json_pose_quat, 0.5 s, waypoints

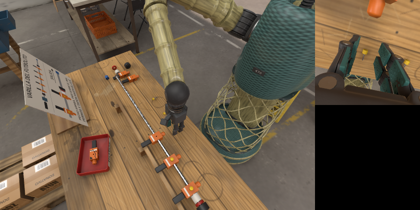R 691 -99 65, 0 0 -100, -18 -98 0, 40. Base. Camera 983 157 734, -38 -48 -79, -75 66 -4
{"arm": {"position": [0.691, -0.099, 0.065], "rotation": [0.001, 0.996, -0.093, -0.001], "gripper": 0.040}, "base": [0.000, 0.000, 0.000]}

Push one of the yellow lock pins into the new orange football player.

{"arm": {"position": [0.691, -0.099, 0.018], "gripper": 0.029}}
